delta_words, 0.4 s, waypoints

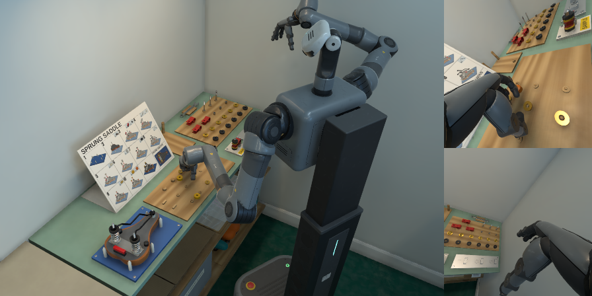R 299 787 1777, 0 100 0, -54 0 84, 96, tips 17 -13 122, 29 106 123, 6 107 125, -18 107 121. L -98 1252 1404, 1 100 0, 34 0 -94, 19, tips 17 -22 107, 26 -71 109, 6 -44 75, -13 -40 67. Base. Camera 1287, 2 62 79, 100 -3 0

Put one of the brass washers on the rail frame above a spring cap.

R right 0 L right 11 down 24 away 4 tipaway 0 open 1t500500500i500500500m500500500r500500500 B500500500
